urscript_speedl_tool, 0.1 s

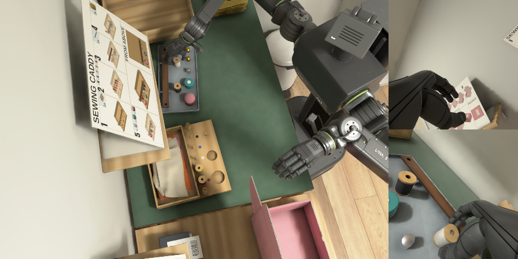R -138 1419 863, 1 100 0, -96 1 -27, 42, tips 12 12 105, 20 66 105, 6 67 105, -8 34 55, -18 33 50. L 178 968 261, -71 54 -45, 46 84 29, 26, tips 13 -20 104, 18 -59 105, 4 -59 105, -11 -60 102, -23 -61 92. Base. Camera 1458, -4 93 36, 100 4 0

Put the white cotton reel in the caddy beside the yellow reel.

speedl(in_tool([0.000, 0.000, 0.000, 0.00, 0.00, 0.00]), a=5) # right
rq_move(121) # right
set_thumb([0.000, 0.000, 0.000]) # right
set_index([0.000, 0.000, 0.000]) # right
set_middle([0.000, 0.000, 0.000]) # right
set_ring([0.000, 0.000, 0.000]) # right
set_little([0.000, 0.000, 0.000]) # right
speedl(in_tool([0.000, 0.000, 0.000, 0.00, 0.00, 0.00]), a=5) # left
rq_move(173) # left
set_thumb([0.000, 0.000, 0.000]) # left
set_index([0.000, 0.000, 0.000]) # left
set_middle([0.000, 0.000, 0.000]) # left
set_ring([0.000, 0.000, 0.000]) # left
set_little([0.000, 0.000, 0.000]) # left
set_base([0.000, 0.000, 0.00])
